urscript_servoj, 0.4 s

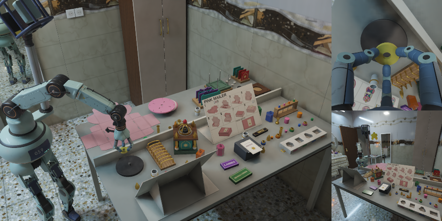R joints -21 52 63 -2 61 -55, 596 230 135, -1 0 -100, 24 97 0, 36, tips 0 -25 145, 23 14 146, -23 13 145. Torso joints 308. Base. Camera 1569 -687 1271, -48 67 -56, 83 56 -4
servoj([-0.3608, 0.9150, 1.0923, -0.0284, 1.0579, -0.9522])
rq_move(190)
set_thumb([0.000, -0.025, 0.145])
set_index([0.023, 0.014, 0.146])
set_middle([-0.023, 0.013, 0.145])
set_torso([0.308])
set_base([0.000, 0.000, 0.0000])

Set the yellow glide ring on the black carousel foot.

servoj([-0.3438, 0.9929, 0.9457, -0.0252, 1.1189, -0.9463])
rq_move(217)
set_thumb([0.000, -0.007, 0.138])
set_index([0.001, 0.000, 0.133])
set_middle([-0.002, 0.001, 0.134])
